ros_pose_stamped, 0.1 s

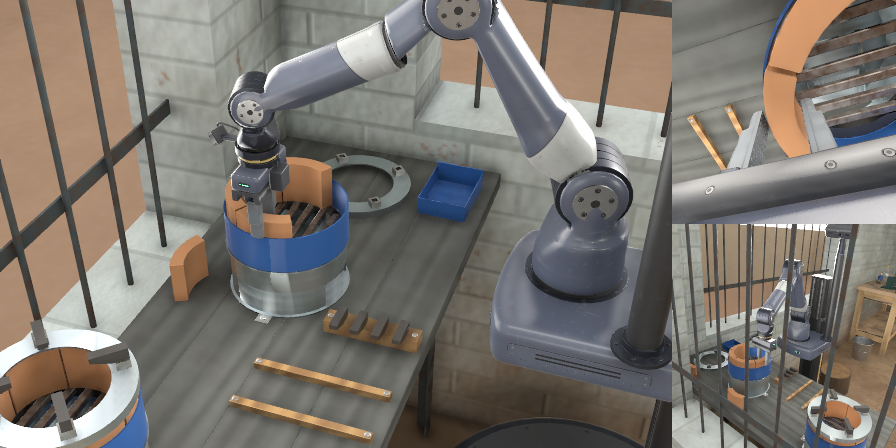R 552 140 186, 0 0 -100, 1 -100 0, 36. Base. Camera -24 1280 1073, 30 -76 -57, -93 -35 -2
pose: {position: {x: 0.5519, y: 0.1399, z: 0.1863}, orientation: {x: 1.000, y: 0.004, z: 0.000, w: 0.002}}
gripper: {position: 0.0362}
base: {forward: 0.0000, left: 0.0000, turn_left: 0.000}

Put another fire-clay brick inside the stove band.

pose: {position: {x: 0.5542, y: 0.1399, z: 0.2044}, orientation: {x: 1.000, y: -0.005, z: 0.000, w: 0.002}}
